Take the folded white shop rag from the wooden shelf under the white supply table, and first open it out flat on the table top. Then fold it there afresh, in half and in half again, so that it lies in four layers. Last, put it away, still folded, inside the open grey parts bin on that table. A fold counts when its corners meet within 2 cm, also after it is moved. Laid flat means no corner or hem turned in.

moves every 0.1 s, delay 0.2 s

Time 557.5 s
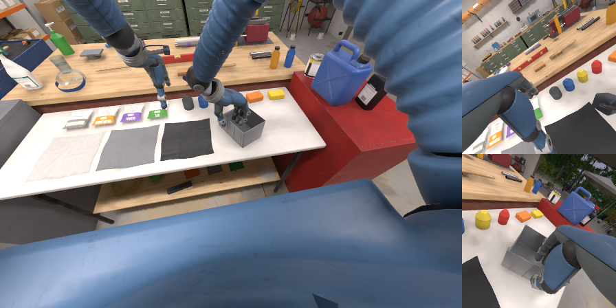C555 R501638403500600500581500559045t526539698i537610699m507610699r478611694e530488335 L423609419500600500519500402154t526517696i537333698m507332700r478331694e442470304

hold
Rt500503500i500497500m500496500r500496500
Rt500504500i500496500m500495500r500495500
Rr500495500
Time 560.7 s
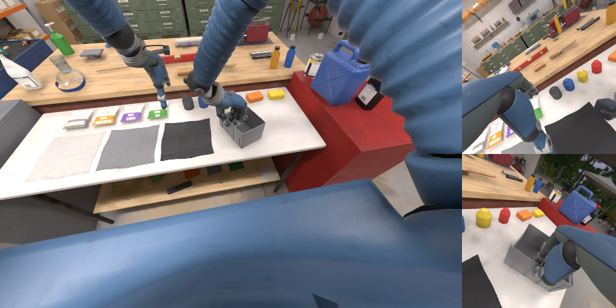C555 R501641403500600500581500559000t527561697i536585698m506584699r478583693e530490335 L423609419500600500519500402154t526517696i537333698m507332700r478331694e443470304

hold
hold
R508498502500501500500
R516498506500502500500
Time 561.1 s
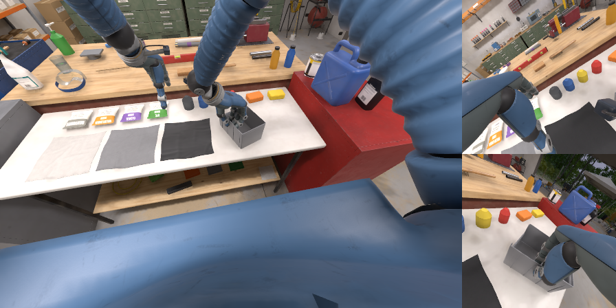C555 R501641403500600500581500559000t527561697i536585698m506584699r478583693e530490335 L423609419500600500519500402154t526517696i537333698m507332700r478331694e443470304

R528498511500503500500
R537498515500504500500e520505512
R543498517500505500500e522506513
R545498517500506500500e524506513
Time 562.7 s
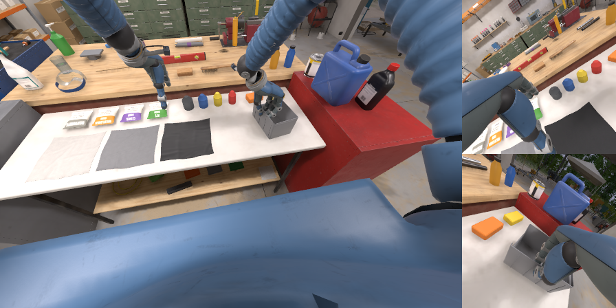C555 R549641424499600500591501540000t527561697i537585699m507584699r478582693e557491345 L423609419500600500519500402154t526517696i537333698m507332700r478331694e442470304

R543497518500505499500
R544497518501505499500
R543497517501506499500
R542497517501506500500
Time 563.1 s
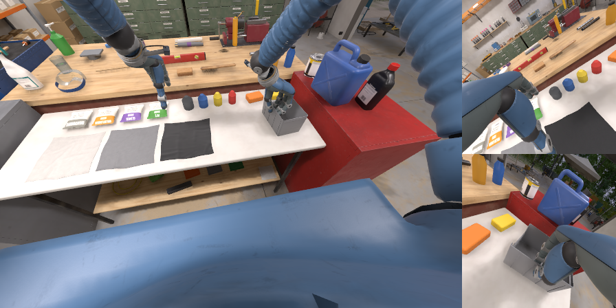C555 R564640430500600499594501535000t527561697i537585699m507584699r479583693e565493346 L423609419500600500519500402154t526517696i537333698m507332700r478331694e442470304

R536497514501505500500
R528497511
R516497506501502499500
hold
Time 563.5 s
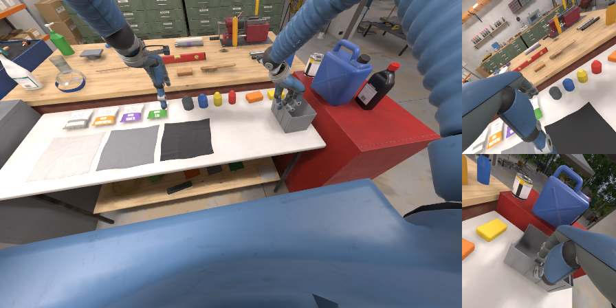C555 R576640435499600500596501529000t527561697i537585699m507584699r479583693e573496348 L423609419500600500519500402154t526517696i537333698m507332700r478331694e442469304

hold
hold
hold
Rr499500500
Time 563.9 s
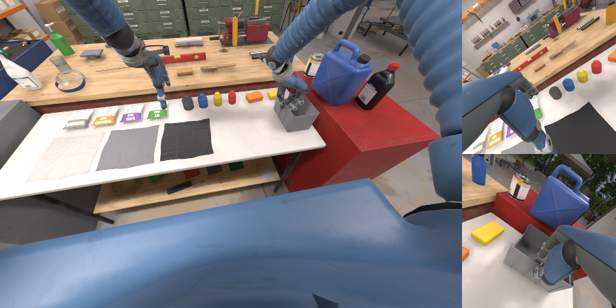C555 R580640437500600500596500527000t527561697i537585699m507584699r479583693e575498349 L423609419500600500519500402154t526517696i537333698m507332700r478331694e441469304

R500498498
hold
R499498498
Re495509504
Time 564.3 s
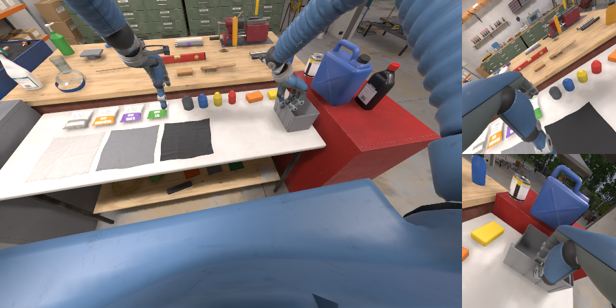C555 R580640437500600500596500527000t527561697i537585699m507584699r478583693e575498349 L423609419500600500519500402154t526517696i537333698m507332700r478331694e442469304

hold
R499497498
hold
hold
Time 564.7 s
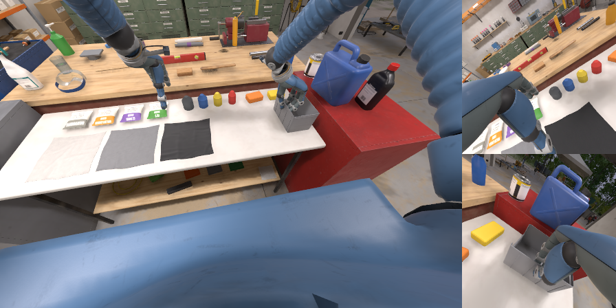C555 R580641437500600500596500527000t527561697i537585699m507584699r478583693e574498349 L423609419500600500519500402154t526517696i537333698m507332700r478331694e441470304

R499498498t500511496i500494497m500496498
Rt501500500i500499500m500499500
Rt500499500i500502500m500502500r500502500
Rt500498500i500503500m500503500r500503500
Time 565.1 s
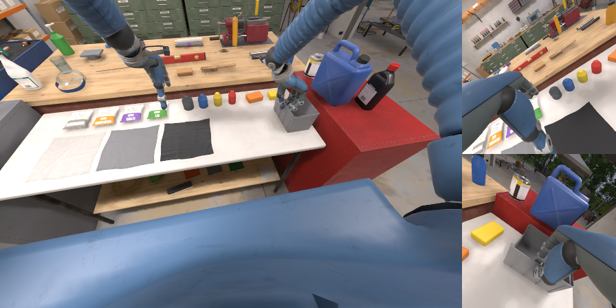C555 R580641437500600500596500527000t527561697i537585699m507584699r478583693e574497349 L423609419500600500519500402154t526517696i537333698m507332700r478331694e441470304

Rt500497500i500504500m500504500r500505500
Rt500492500i500508500m500512500r500511500
Rt500488500i500512501m500514500r500511500
Rt500493500r500513501
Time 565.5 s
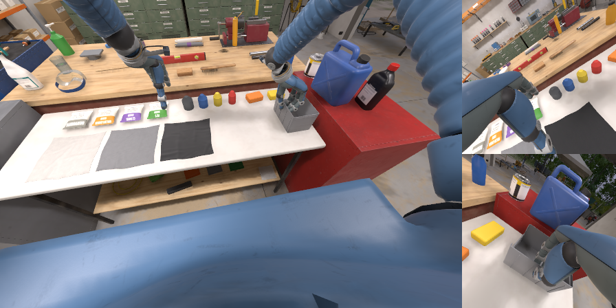C555 R580641437500600500596500527005t527557698i537589699m507588700r478587693e574497349 L423609419500600500519500402154t526517696i537333698m507332700r478331694e441470304

Ri500506501
hold
Ri500501500
Ri500501500
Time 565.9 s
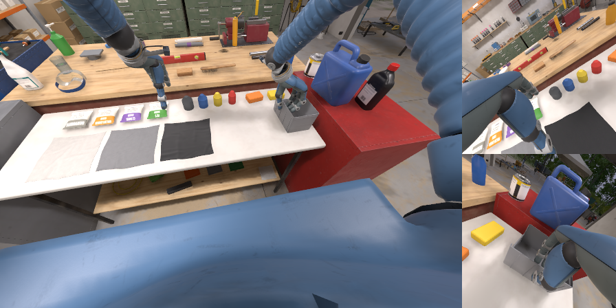C555 R580641437500600500596500527026t527549698i537600700m507601700r478601694e574497349 L423609419500600500519500402154t526517696i537333698m507332700r478331694e441470304

R499495499t500498500i500503500m500503500r500502500
R500489499
R499481499t500494500i500506500m500506500r500506500
R499473498
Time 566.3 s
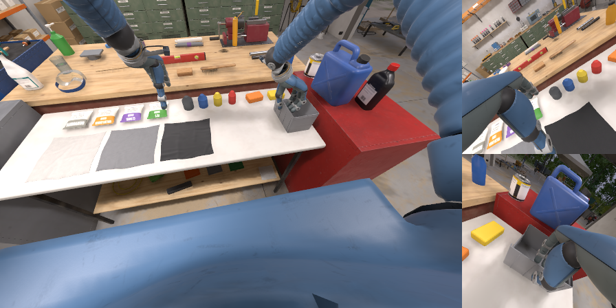C555 R580640437500600500596500527028t527548698i537602700m507602700r478603694e574497349 L423609419500600500519500402154t526517696i537333698m507332700r478331694e441470304

R499467498t500492500i500507500m500507500r500507500
R500465498t500495500
R499465499t500493500i500506500m500506500r500506500
R499468499t500496500
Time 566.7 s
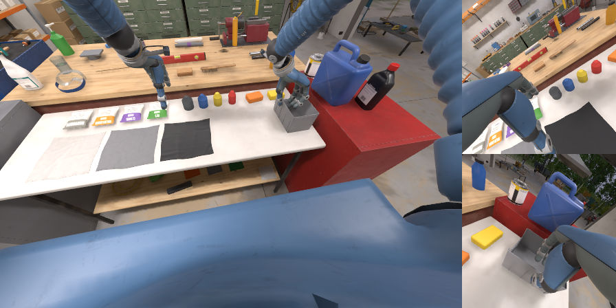C555 R580632437500600501596500527042t527541698i537609700m507609700r478610694e576493347 L423609419500600500519500402154t526517696i537333698m507332700r478331694e441470304

R499474499
R499484498
hold
hold
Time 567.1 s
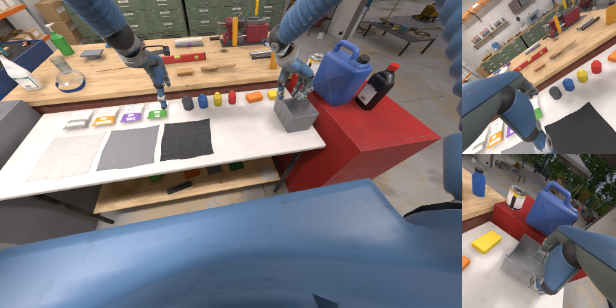C555 R580623437500600501596500527051t526536698i537614700m507614700r478615694e578487344 L423609419500600500519500402154t526517696i537333698m507332700r478331694e441470304

hold
R501498492500496500500t500499500i500501500m501501500r500501500e498502501 L497496497r500502500
R502498484500492500500t500498500i500502500m501502500r500502500 L495494495t500496501i500502501m500501500r500506500
R504499472500486500500m500502500 L493490493t500497501i500503501m500503500r500503500
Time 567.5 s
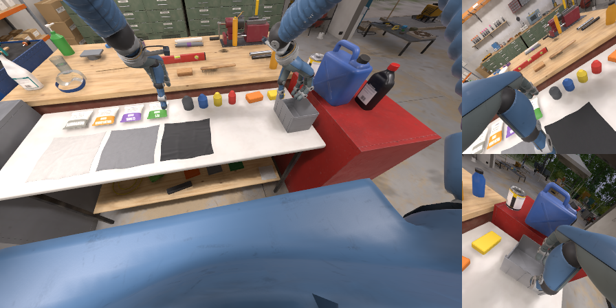C555 R580622437500600500596500527052t526536698i537614700m507614700r478615694e578486343 L423609419500600500519500402154t526517696i537333698m507332700r478331694e441470304

R504498464500481500500t500497500i500502500m500502500r500502500 L491487491t500492501i500508501m500509500r500508500
R505499458500479500500t500498500 L490484490t500492501m500511500r500505500
R506500457500478500500t500498500i500502500m500502500r500502500 L489484490t500489500i500509500m500512500r500508500
R506501456499478500500 L490485490t500495500m500505500r500505500
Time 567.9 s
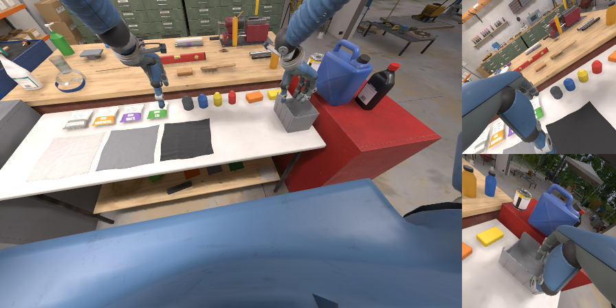C555 R582622429500600501590500543056t526534698i537616700m507616700r478617694e580479338 L421606417500600500519500402146t527511698i537340700m507338700r478339694e440468302

R505501457499478500500t500498500i500502500m500502500r500502500e511480482 L490486490t500493500i500507500m500508500r500508500
R506501456499478499500e512482483 L490485491t500495500m500505500r500510500
R506501456499478499500t500497501i500502500m500502500r500502500e517485483 L489485491t500491500i500508500m500508500
R506501455499478499500 L489484490t500498500i500501500m500501500r500505500
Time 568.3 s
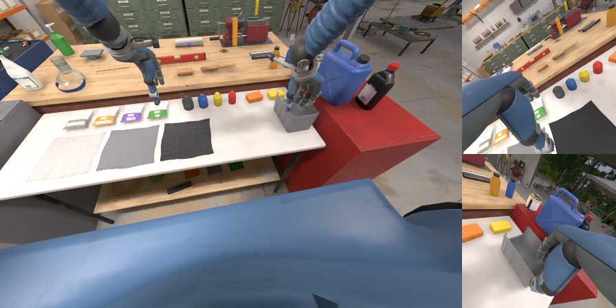C555 R584623415500600501575499566060t526532698i537618700m507618700r478619694e585469330 L418601414500600500519500402127t527501698i537349700m507349699r478348694e438464299

R506502455498478500500t500498500i500502500m500502500r500502500 L489484490t500492501i500504500m500503500r500504500
R506501455498478500500 L490484490t500497500i500503500m500503500
R506502456498478500500t500498500i500502500m500502500r500502500 L490485490t500489500i500511500m500512500r500511500
R506502456498478500500 L489485491t500491499i500511500m500512500r500512500
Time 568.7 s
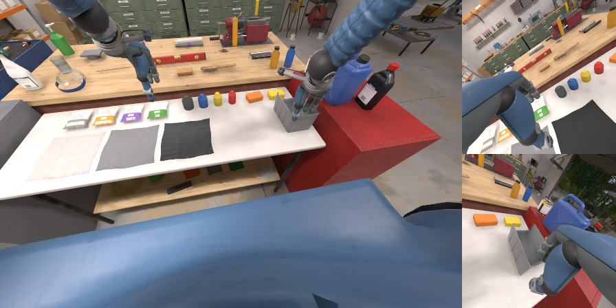C555 R586623401501600502555498583065t526529698i537620700m507620700r478621694e594462323 L414596412500600500519500402115t527494699i537353700m507353699r478355694e436460296

R506502456499478500500t501498500i500502500m500502500r500502500 L489486490t500490500i500511500m500512500r500512500
R505502456499477501500e556507476 L489486490t500490500i500511500m500512500r500510500
R506502456499477501500t500498500i500502500m500502500r500502500e555509474 L489485490t500490500i500512500m500512500r500508500
R506503458499478500500t500498500e551511473 L489485490t500491500i500512500m500510500
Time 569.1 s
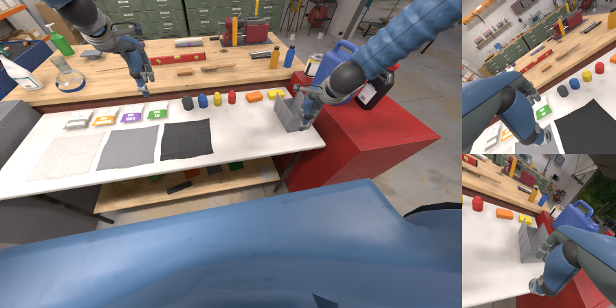C555 R588624387501600501531499595069t526527698i537622700m507622700r478623694e612462315 L411592409500600500519500402090t527483698i537366700m507368700r478369694e434457293

R506505460499478500500t500497500i500503500m500502500r500503500e545512474 L489485490t500491500i500512500m500507500r500508500
R504508462498478500500t500498500i500502500e541515476 L489486490t500491500i500506500m500505500r500505500
R504511464498478500500t500498500i500502500m500502500 L488485489t500491500i500506500m500505500r500508500
R503517464498481500500 L485482486t500497500i500505500m500505500
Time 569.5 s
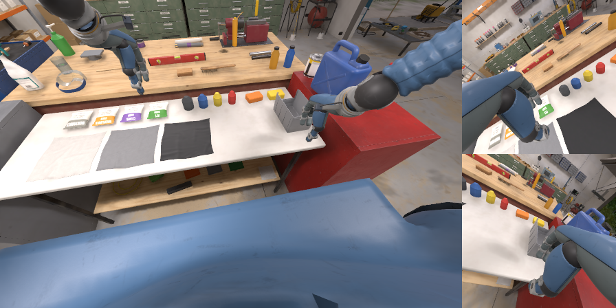C555 R589626374500600502505498600073t526525698i537624700m507624700r478625694e632466304 L408588406500600500519500402065t527471698i537382700m507380700r478378694e432454290

R503524464499485500500 L481477482t500497500m500505500r500505500
R501537465 L474469477t499500500i500502500m500501500r500504500
R499548466500496500500 L468464472t500493499i500504499m500501499
R498557472e532568524 L465462469t500497500i500501500m500502500
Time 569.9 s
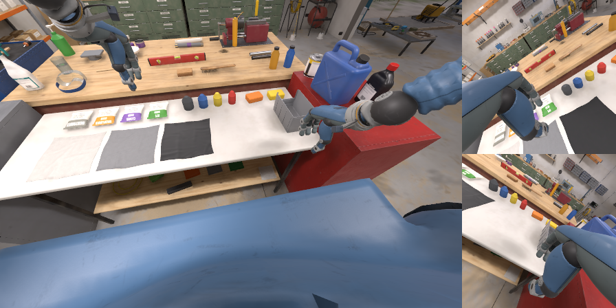C555 R591633362500600501483499599076t526524698i537626700m507626700r478626694e646473296 L403582402500600500519500402053t527465698i537387700m507386700r478385694e430451285

R497559477e529572524 L466464469t500497500i500502500m500502500
R497552482e523565519 L471469473t500501500i500499500
R498541486e516552513 L477476479
R499524492e510532507 L485485487
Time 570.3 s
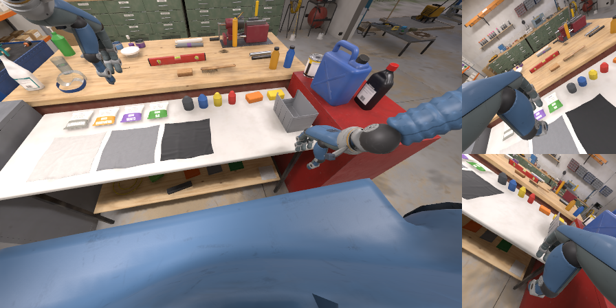C555 R590652354500600501481499598076t526524698i537626700m507626700r478626694e657493302 L392570393500600501519501402047t527462698i537389700m507388699r478387694e424444275

Re504516503 L492492493499500500500
hold
hold
hold
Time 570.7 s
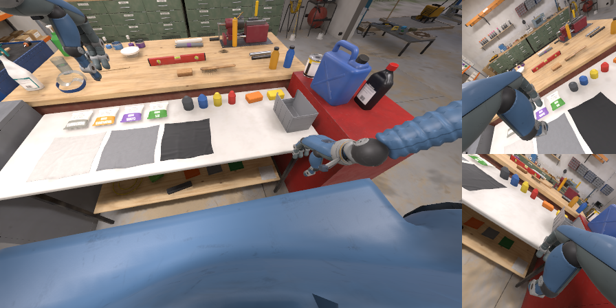C555 R589660351500600501481499598076t526524698i537626700m507626700r478626694e662506305 L388565389500600500519500402048t527462698i537389699m507388699r478387694e421441269

hold
R500498498
L499499498
L498498497
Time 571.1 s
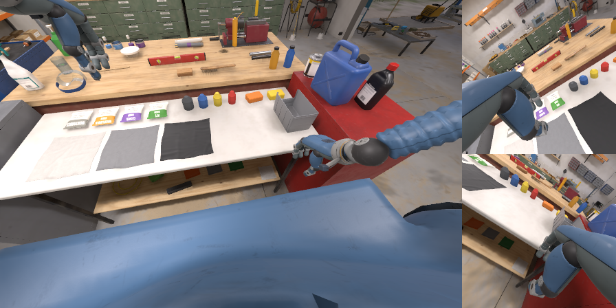C555 R590660351500600501481499598076t526524698i537626700m507626700r478626694e662506304 L388565389500600500519500402048t527462698i537389699m507388699r478387694e422441269

hold
R499498499 L498497497
hold
hold
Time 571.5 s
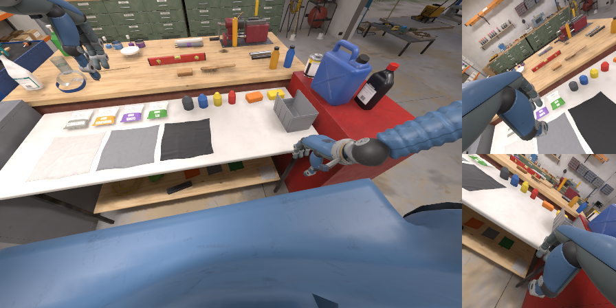C555 R590660351500600501481499598076t526524698i537626700m507626700r478626694e662506304 L387565389500600500519500402048t527462698i537389699m507388699r478387694e422441269

hold
hold
R500500499 L499501498
R500503499e498505503 L499504498e502508508
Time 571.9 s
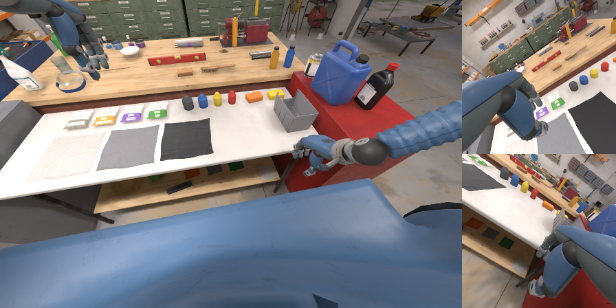C555 R589660351500600501481499598076t526524698i537626700m507626700r478626694e662506304 L387564389500600500519500402048t527462698i537389699m507388699r478387694e422441269

R500508499e498510503 L499509498e502513508
R500513499e498515503 L499514499e502519507
R500518499e498521503 L499519499e502524507
R499523498e499526503 L499524499e501528507
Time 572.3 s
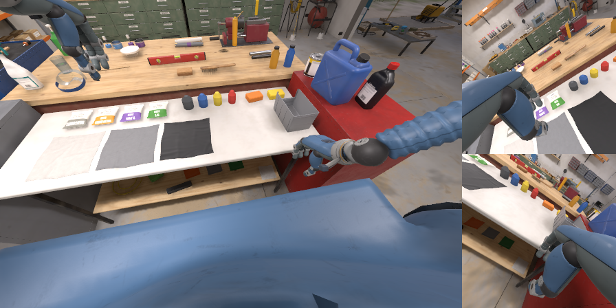C555 R590660351500600500481499598076t526524698i537626700m507626700r478626694e662506305 L387565389500600500519500402048t527462698i537389699m507388699r478387694e422440269

R499528498e499531504 L499528498e500530507
R499530499e500534504 L499531498e498531508
R500530499e500533504 L499530498e498531508
R500527499e499530503 L499528498e499530507
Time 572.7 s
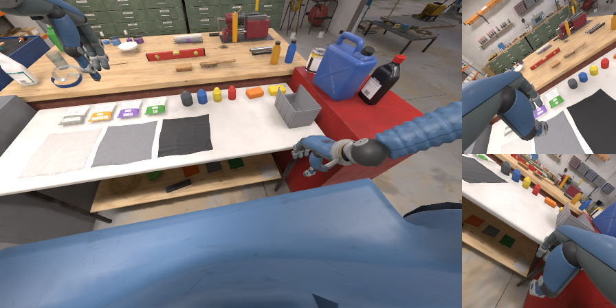C555 R589661351500600500481500598076t526524698i537626700m507626700r478626694e662506305 L387565389500600500519500402048t527462698i537389699m507388699r478387694e422440269

R500525499500500500500e499528502 L499526498e500530506
R500524499e499527502 L499526498e501530506
R499523499e498526502 L499524499e501530506
R499524499e498527503 L499525499e501530507
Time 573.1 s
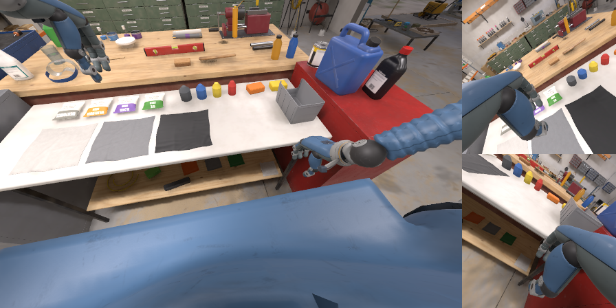C555 R590662351500600500481500598076t526524698i537626700m507626700r478626694e663507305 L387567389500600500519500402048t527462698i537389699m507388699r478387694e422440270

R499524499e498527503 L499525499e501530506
R500526499e499528503 L499526498e501530506
R500525499e499528502 L499526498e501530506
R500524499e499527502 L499525498e501530506
